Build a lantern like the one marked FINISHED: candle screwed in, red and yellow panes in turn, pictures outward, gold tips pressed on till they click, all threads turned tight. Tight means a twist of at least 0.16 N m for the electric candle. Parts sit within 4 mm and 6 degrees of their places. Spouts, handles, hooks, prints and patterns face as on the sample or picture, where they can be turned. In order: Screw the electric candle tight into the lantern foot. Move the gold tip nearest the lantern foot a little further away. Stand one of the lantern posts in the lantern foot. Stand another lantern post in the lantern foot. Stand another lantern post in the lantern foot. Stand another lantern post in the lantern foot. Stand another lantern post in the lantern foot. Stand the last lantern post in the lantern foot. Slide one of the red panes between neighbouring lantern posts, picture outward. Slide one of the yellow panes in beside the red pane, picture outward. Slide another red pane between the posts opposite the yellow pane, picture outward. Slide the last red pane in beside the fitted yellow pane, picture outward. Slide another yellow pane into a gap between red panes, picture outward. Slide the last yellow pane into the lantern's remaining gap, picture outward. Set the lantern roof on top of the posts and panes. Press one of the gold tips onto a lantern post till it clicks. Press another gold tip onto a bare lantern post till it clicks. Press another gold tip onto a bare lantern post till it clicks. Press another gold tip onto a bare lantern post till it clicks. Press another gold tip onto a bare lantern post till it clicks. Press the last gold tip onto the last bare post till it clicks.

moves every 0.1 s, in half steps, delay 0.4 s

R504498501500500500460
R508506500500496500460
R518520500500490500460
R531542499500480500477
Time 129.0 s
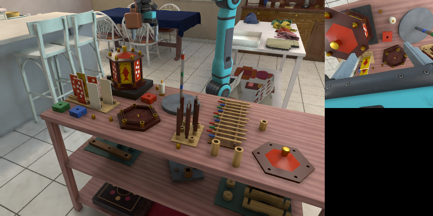C531 R480567531500600500592500461110

R548564499500468500500
R558584498500460500500
R566596498500454500500
R571604497500452500500
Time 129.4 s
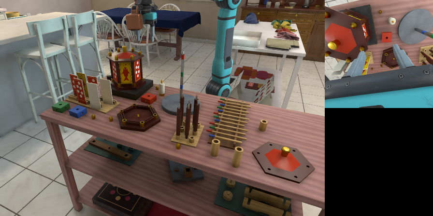C531 R481569531500600500593500464060

R571610497498452500500
R564616497498458500500
R550624498498466500500
R533620500500478500500
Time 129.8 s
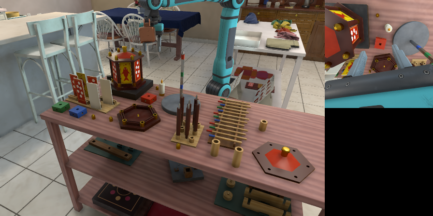C531 R490583530500600500599500486060

R518606500500488500500
R508576502
hold
hold
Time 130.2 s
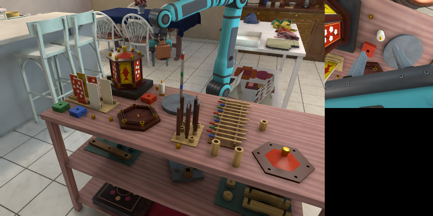C531 R500603530500600500600500510060

hold
R502498500
hold
hold
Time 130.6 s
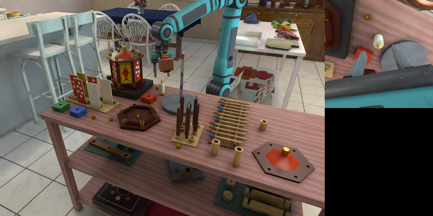C531 R501615530500600500599500513060

hold
R503496503
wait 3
R502500500
R500512500
R500528500
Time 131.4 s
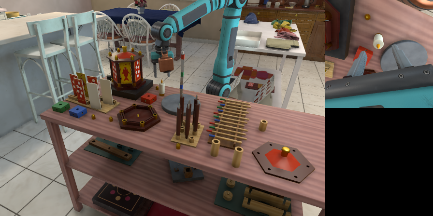C531 R501615530500600500599500513060

R500548502
R500560502500500502500
R500566502
R502566500
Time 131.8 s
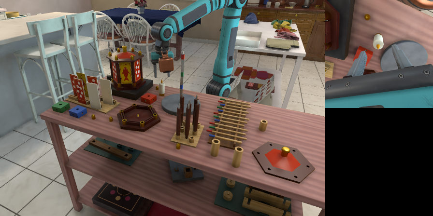C531 R501616530500600500599500513060

R502554500
R502542500
R502524500
hold
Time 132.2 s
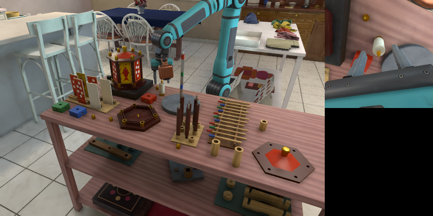C531 R501625530500600500599500513060

hold
hold
hold
R502496500500500500460
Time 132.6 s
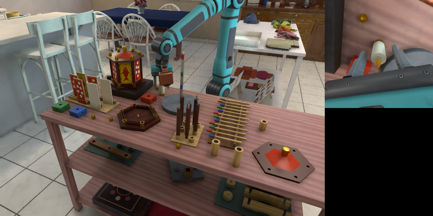C531 R501633530500600500599500513060

R502496500500500500460
R502496500500500500460
R502498500500500500467
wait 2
R501486502
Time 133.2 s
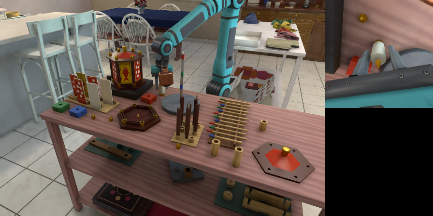C531 R501633530500600500599500513033

R501466502
R501436502
R502406500
R502380500
R502366500
R502358500
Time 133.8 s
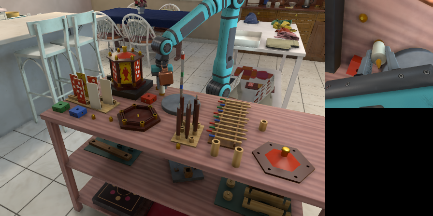C531 R501632530500600500599500513029

R501356502
R502358500500498500500
R500364498
R498380491500490500500
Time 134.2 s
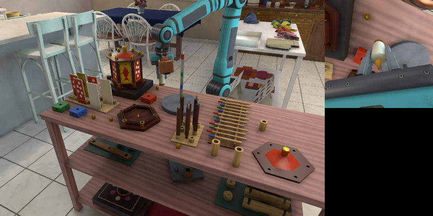C531 R501615530500600500599500513029

R491406477500478500500
R486438466500464500500
R482466456500456500500
R478488454500452500500
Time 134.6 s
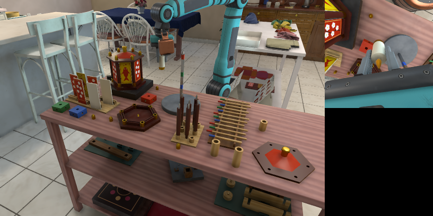C531 R501592530499600500599501514029

R479500452500452500500
R479508452500452500500
R479510452500452500500
R479510452500452500500
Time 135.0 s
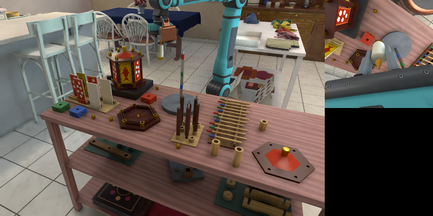C531 R499579525499600500596501529029

R479510452500452500500
R479510452500452500500
R478510454500452500500
R480510454500452500500
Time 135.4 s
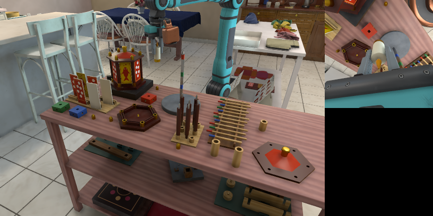C531 R495580517500600500584500555029

R481508452500452500500
R481508452500450500500
R479510452500450500500
R479510452500452500500
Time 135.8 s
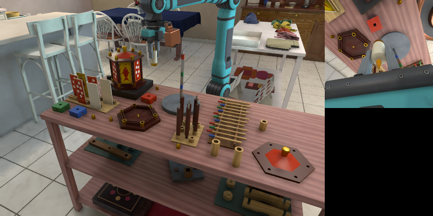C531 R491582509500600500566500575029

R479510452498452501500
R479510452498452501500
R481508452500452502500
R481512452500452500500
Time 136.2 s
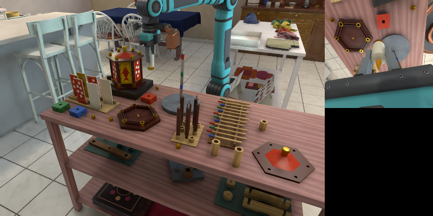C531 R488584502500600500545500589029

R481520452500452500500
R479532452500452500500
R479546452500452500500
R479558452500452500500
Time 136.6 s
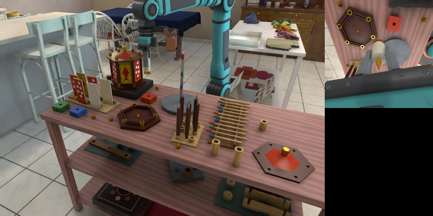C531 R484586492499600499515501599029

R479570452500452500500
R481576452500452502500
R481580452500452502500
R480584454500452502500
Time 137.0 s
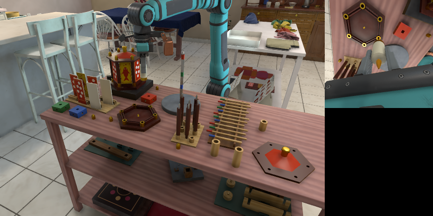C531 R480591484500600500488500599029

R480590456500454500500
R484592463500462500500
R492588475500476500500
R497568487500488500500
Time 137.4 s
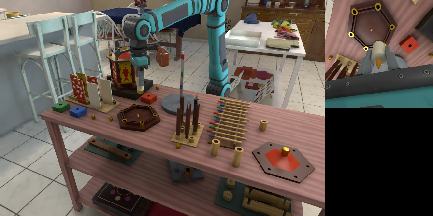C531 R476604476500600500461500592029

hold
R502514500
R502500500
hold
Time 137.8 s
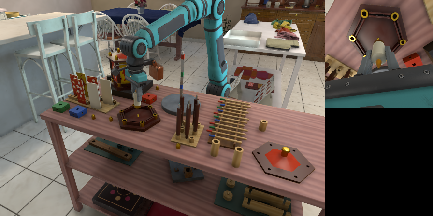C531 R473619469500600500441500581029

hold
R504502501
R503508503
R503514503500498500500
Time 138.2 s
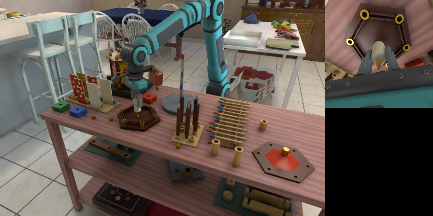C531 R473625469500600500439500580029

R503516503
R503516503
R504516501
hold
R502504500
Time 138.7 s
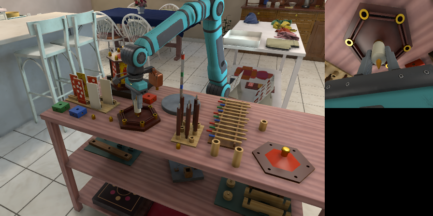C531 R473626469500600500439500579029

hold
hold
R502500500500524500500
R502500500500550500500
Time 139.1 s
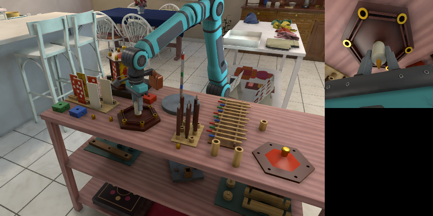C531 R473629469500600500439500579029

R502500500500588500500
R500500500500616500500
R500500500500636500500
R500500500500644500500
R500500500500644502500
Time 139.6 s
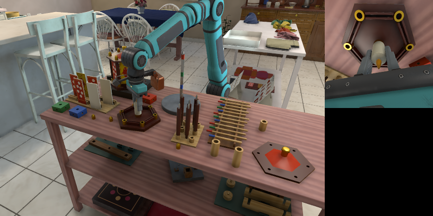C531 R474629469500600500452500588029

R500500500500640502500
R500500500500614500500
R500500502500586500500
R500500502500562502500
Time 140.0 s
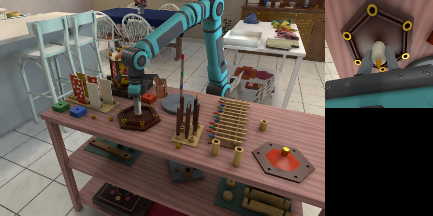C531 R474629469500600500524500597029

R500500502500552502500
R500500502500550500500
R500500502500554500500
R500500502500580500500
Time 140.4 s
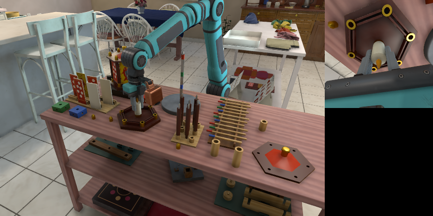C531 R473629469500600500576500564029

R500500502500608500500
R500500502500632500500
R501500502500642500500
R501500502500644500500
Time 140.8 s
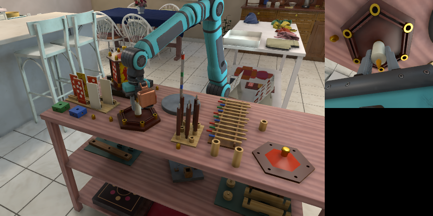C531 R473629469500600500592500539029

R501500504500644500500
R501500504500644500500
R501500504500640500500
R501500502500616500500
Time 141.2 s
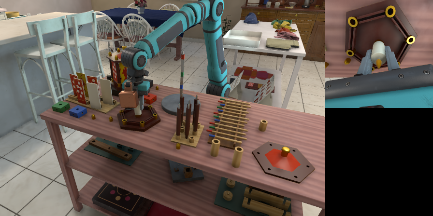C531 R473629469500600500595500469029

R501500502500586500500
R501500502500562500500
R501500502500552500500
R501500502500550500500
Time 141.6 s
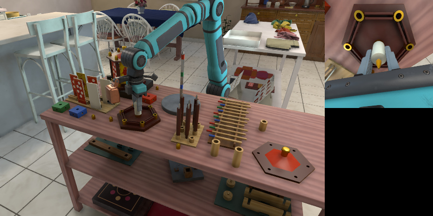C531 R473629469500600500552500414029

R501500502500554500500
R503500503500580500500
R503500503500608500500
R503500503500632500500
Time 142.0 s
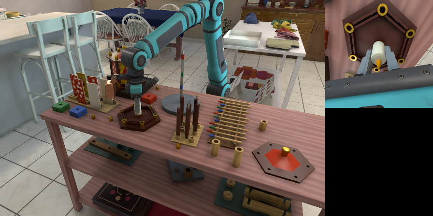C531 R473629469500600500507500400029

R503500503500642500500
R503500503500644500500
R504500501500644500500
R504500501500644500500
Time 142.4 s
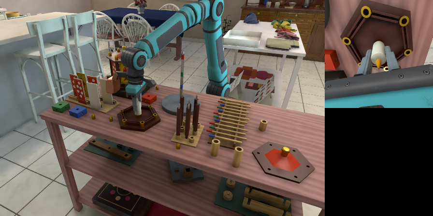C531 R473629469500600500461500408029

R502500500500640500500
R502500500500616500500
R502500500500586500500
R502500500500562500500
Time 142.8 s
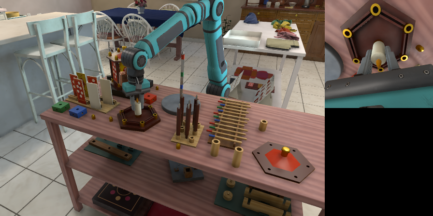C531 R473629469500600500407500464029

R502500500500552500500
R502500500500550500500
R502500500500546500500
R502500500500534500500
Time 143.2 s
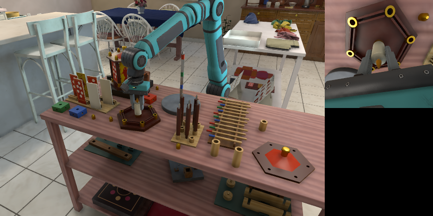C531 R473629469500600500403500522029

hold
hold
hold
hold
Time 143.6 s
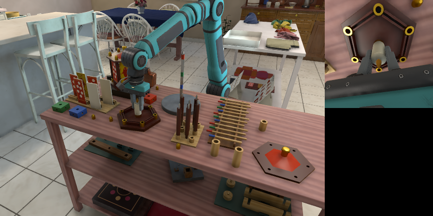C531 R473629469500600500414500552029

R502496500
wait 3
R502498500500478500517
R500500500500450500500
R500498500500412500500
R502496500500384500500
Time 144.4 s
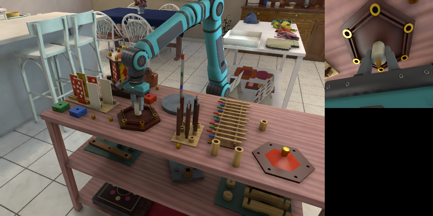C531 R473629469500600500417500556029

R502494500500366500500
R504494501500358502500
R502496500500356502500
R501496502500356502500
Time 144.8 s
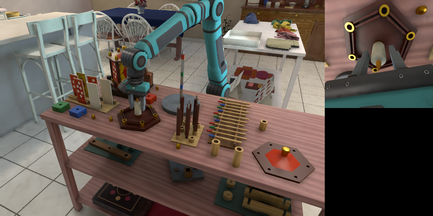C531 R473629469500600500404500528046

R501496502500356500500
R501494502500356500500
R502496500500356500500
R502496500500358502500
